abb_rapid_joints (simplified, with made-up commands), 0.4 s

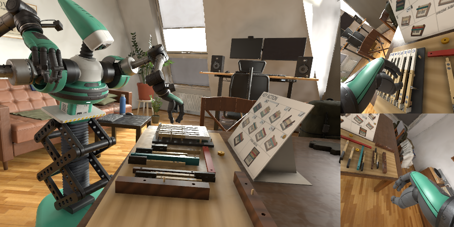R joints 141 97 -89 123 -90 91 -153, 421 -382 303, 1 0 -100, 100 -1 1, 21, tips 15 29 125, 24 65 126, 7 65 126, -10 40 66, -21 39 60. L joints 128 13 -122 86 89 -97 131, 571 108 118, -3 7 -100, -38 -92 -5, 17, tips 15 -31 125, 24 -63 125, 7 -63 126, -10 -40 66, -22 -39 59. Torso joints 161. Base. Camera 1084 -758 352, -52 83 -20, 84 54 5
T_ROB_R: MoveAbsJ [141.3,96.9,-89.4,123.0,-89.9,90.5,-153.2], v10, fine, tool0;
T_ROB_R: g_MoveTo 20.7;
T_ROB_R: Set_thumb [15.1,28.9,124.9];
T_ROB_R: Set_index [24.0,64.5,125.7];
T_ROB_R: Set_middle [6.5,64.6,125.9];
T_ROB_R: Set_ring [-9.9,40.2,66.2];
T_ROB_R: Set_little [-21.0,39.3,59.8];
T_ROB_L: MoveAbsJ [128.4,12.8,-122.1,85.8,89.2,-96.5,131.4], v10, fine, tool0;
T_ROB_L: g_MoveTo 16.9;
T_ROB_L: Set_thumb [14.7,-31.1,124.5];
T_ROB_L: Set_index [23.8,-63.0,125.4];
T_ROB_L: Set_middle [6.7,-62.8,125.7];
T_ROB_L: Set_ring [-9.8,-40.3,65.8];
T_ROB_L: Set_little [-21.8,-39.0,59.1];
Set_torso [160.8];
Set_base [0.0,0.0,0.0];

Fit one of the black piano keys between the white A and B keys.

T_ROB_R: MoveAbsJ [141.4,96.8,-89.2,122.9,-89.8,90.7,-153.2], v10, fine, tool0;
T_ROB_R: g_MoveTo 20.9;
T_ROB_R: Set_index [24.0,64.9,125.6];
T_ROB_R: Set_ring [-9.9,40.3,65.5];
T_ROB_R: Set_little [-21.7,39.4,59.4];
T_ROB_L: MoveAbsJ [131.6,18.0,-121.8,98.3,76.4,-80.4,112.2], v150, fine, tool0;
T_ROB_L: g_MoveTo 17.7;
T_ROB_L: Set_thumb [14.7,-31.7,124.7];
T_ROB_L: Set_index [23.8,-62.5,125.5];
T_ROB_L: Set_middle [6.7,-62.7,125.8];
T_ROB_L: Set_ring [-9.8,-40.3,65.9];
T_ROB_L: Set_little [-21.4,-39.2,58.9];
Set_torso [159.7];
Set_base [0.0,0.1,0.0];
